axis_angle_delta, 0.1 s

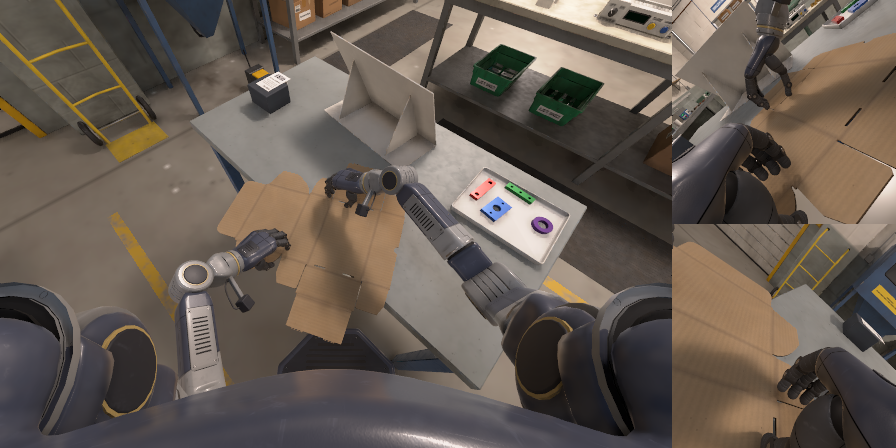R 545 -9 824, 12 17 -98, 54 81 20, 46, tips 15 17 124, 21 78 125, 4 78 125, -12 78 122, -27 80 109. L 361 159 818, 24 -20 -95, -74 60 -31, 47, tips 15 -16 124, 21 -77 125, 4 -78 125, -12 -79 122, -27 -80 109. Base. Head 0 60. Camera 97 0 1453, 50 0 -87, 0 -100 0

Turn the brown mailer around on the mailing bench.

right position: 0.0 -0.1 -0.5; rotation: 0.34 -0.54 0.77 0.1; gripper: 5.1; thumb: -0.1 -0.6 0.1; index: 0.0 0.0 0.0; middle: 0.0 0.1 0.0; ring: 0.0 0.0 0.0; little: 0.0 0.1 0.0
left position: 3.4 2.6 0.0; rotation: 0.00 -0.40 0.92 1.1; gripper: 4.7; thumb: -0.1 0.0 0.0; index: 0.0 -0.1 0.0; middle: 0.0 0.0 0.0; ring: 0.0 0.0 0.0; little: 0.0 -0.1 0.0
